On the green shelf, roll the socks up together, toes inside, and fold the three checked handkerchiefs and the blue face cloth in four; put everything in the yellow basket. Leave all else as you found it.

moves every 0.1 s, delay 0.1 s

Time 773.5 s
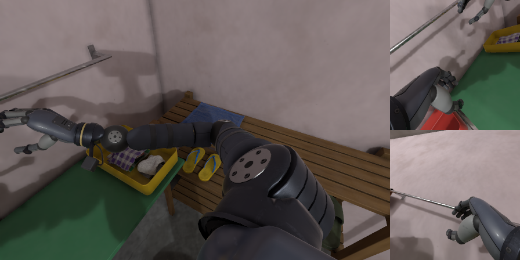C542 R398571321407530478467407513040t515519624i521574625m504574626r488574622l473576609e525593352 L384599260494597525549524416039t515480624i521426625m504426625r487425622l472424609e396558146 E442542

R510511530488521495500e507483509
R512505526491521493500e504483508
R514501521494520492500e502484507
R516499515496518490500e500484506
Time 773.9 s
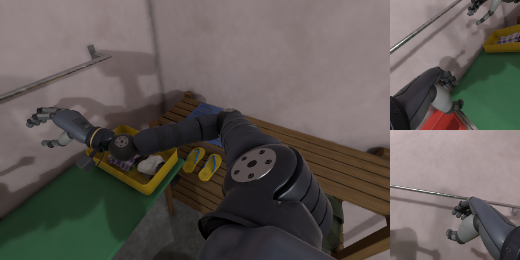C542 R402577335407536501467415541040t515519624i521574625m504574626r488574622l473576609e529585356 L384600260494597524549524416039t515480624i521426625m504426625r487425622l472424609e396558146 E442542

R518499509498516488500e498485505
R519500504499514486500e497486505
R520502500500511484500
R520503496501509483500
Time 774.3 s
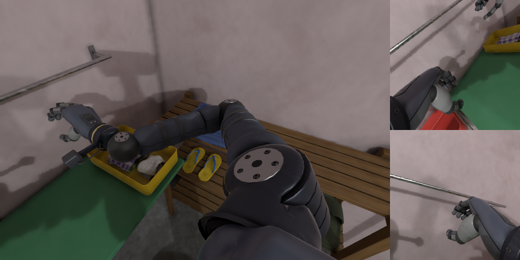C542 R410578341417552521465423553040t515519624i521574625m504574626r488574622l473576609e528579358 L384600260494597525549524416039t515480624i521426625m504426625r487425622l472424609e396558146 E442542

R521505495502507483500
R521506494503505484500
R521506494503503485500e500489503
R519506494502502485500e499489503
